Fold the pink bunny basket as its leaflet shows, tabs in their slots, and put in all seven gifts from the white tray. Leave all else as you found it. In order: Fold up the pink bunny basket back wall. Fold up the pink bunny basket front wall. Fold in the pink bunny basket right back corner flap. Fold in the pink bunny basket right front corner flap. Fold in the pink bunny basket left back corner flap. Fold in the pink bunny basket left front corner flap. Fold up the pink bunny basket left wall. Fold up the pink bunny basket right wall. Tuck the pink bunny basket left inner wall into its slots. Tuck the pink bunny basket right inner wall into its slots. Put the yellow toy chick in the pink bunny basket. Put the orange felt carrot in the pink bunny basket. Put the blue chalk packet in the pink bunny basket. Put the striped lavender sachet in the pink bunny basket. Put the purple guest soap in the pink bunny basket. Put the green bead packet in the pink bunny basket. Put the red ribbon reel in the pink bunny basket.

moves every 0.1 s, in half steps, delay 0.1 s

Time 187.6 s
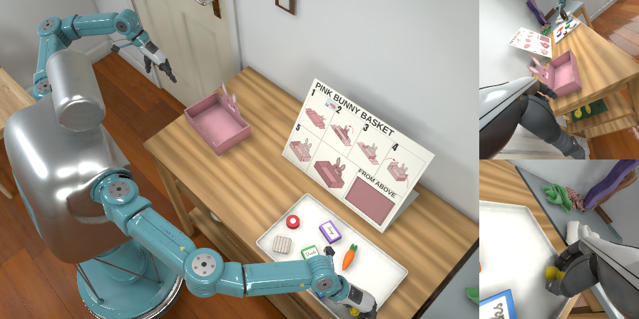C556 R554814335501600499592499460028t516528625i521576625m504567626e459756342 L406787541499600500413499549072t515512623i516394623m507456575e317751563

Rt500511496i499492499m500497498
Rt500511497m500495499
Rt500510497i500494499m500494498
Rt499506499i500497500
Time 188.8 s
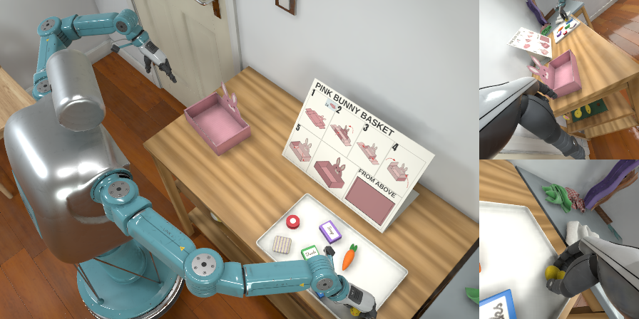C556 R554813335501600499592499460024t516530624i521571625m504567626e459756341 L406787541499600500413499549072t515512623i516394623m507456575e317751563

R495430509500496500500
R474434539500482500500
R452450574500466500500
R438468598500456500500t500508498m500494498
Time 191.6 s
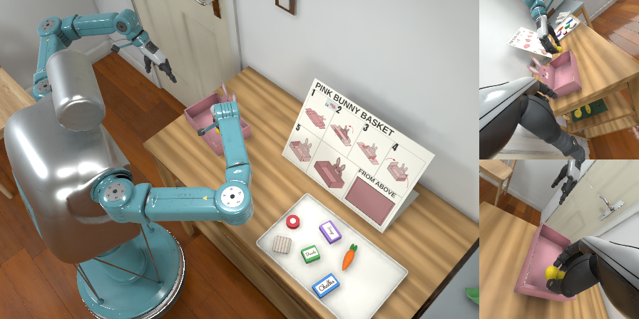C556 R459794482499600501470499596023t515530624i522571625m504567625e478751388 L406787541499600500413499549072t515512623i516394623m507456575e317751563

R416522594502454501500t500512497m500493498e481516621
R445514558502470501500
hold
R500500500t500509497i500496499
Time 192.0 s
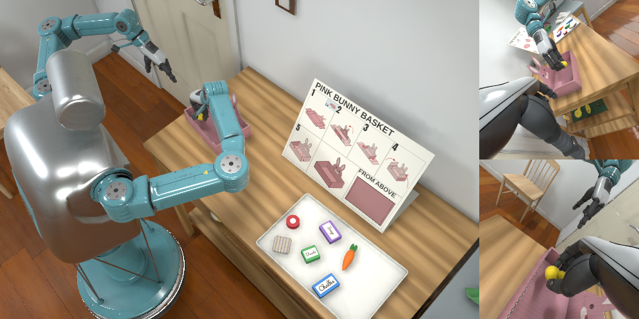C556 R444798500499600501442499582023t515531624i521571625m504567625e475755412 L406787541499600500413499549072t515512623i516394623m507456575e317751563

Rt500507498i500497499m501494497
hold
Ri500498500
Rt499508498m500495498
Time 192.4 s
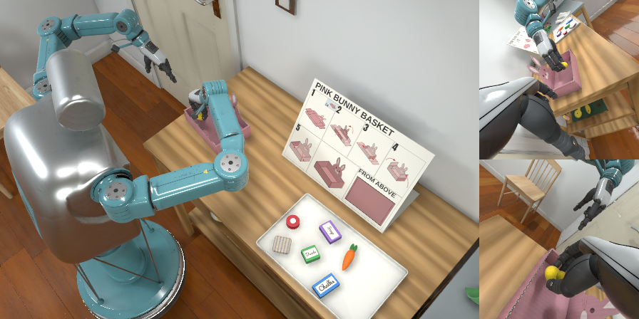C556 R443798500499600501442498581023t516530624i521571625m504566625e475755412 L406787541499600500413499549072t515512623i516394623m507456575e317751563

hold
hold
hold
hold
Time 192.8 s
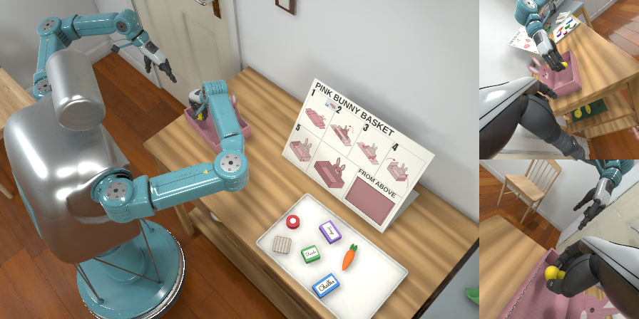C556 R444798500499600501442498581024t515530624i521571625m504567625e475755412 L406787541499600500413499549072t515512623i516394623m507456575e317751563

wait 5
R501530498
R502558494
R502570494
R501564498503500499500
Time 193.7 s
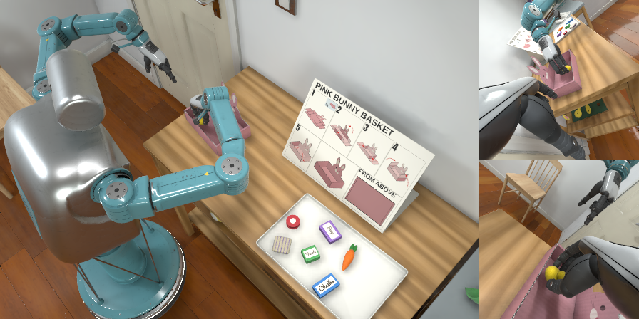C556 R444805499499600501442498581024t515530624i521571625m504567625e475758411 L406788541499600500413499549072t515512623i516394623m507456575e317751563

R500546500
R500524500
R500508500
hold
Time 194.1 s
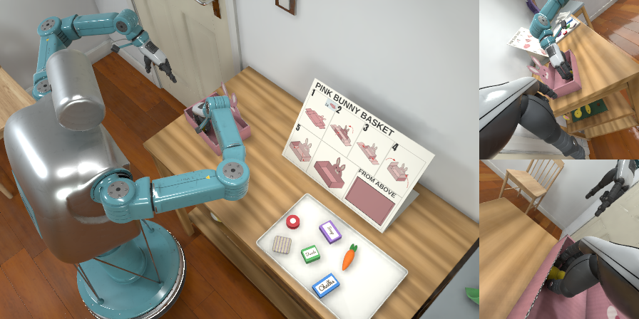C556 R444814499499600502442498581024t515530624i521571625m504567625e475764410 L406787541499600500413499549072t515512623i516394623m507456575e317751563

hold
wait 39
R500502500t500505499m500496499
Rt500501500i500499500m500499500
R500498500t500499500i500501500m500501500
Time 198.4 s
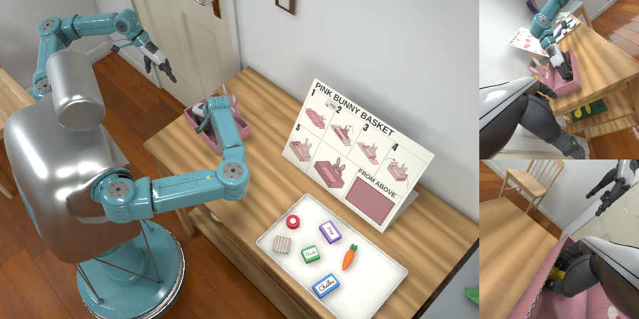C556 R444814499499600502442498581024t515530624i521571625m504567625e475764410 L406787541499600500413499549072t515512623i516394623m507456575e317751563

R499492502t500499500i500502500m500502500
R500476500t500498500i500503500m500502500
R500456500t500498500i500503500m500503500e504470501
R503436497498502499500t500492500i500506500m500506500
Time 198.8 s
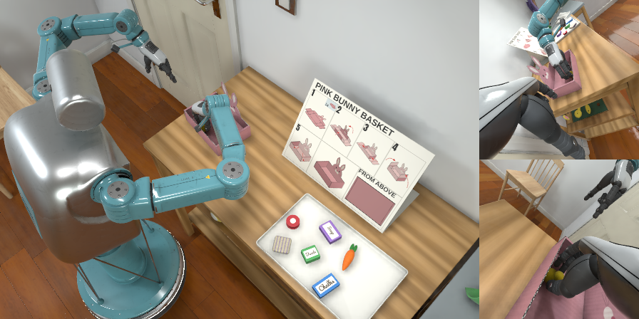C556 R444810499499600502442498581028t515528625i521573625m504569625e475763410 L406787541499600500413499549072t515512623i516394623m507456575e317751563

R511426489497508501500t500486500i500511500m500511500
R535436460497524501500t500487500m500510500
R564452430500544500500i500505500
R579468413500554500500t500496500i500499500e512470382
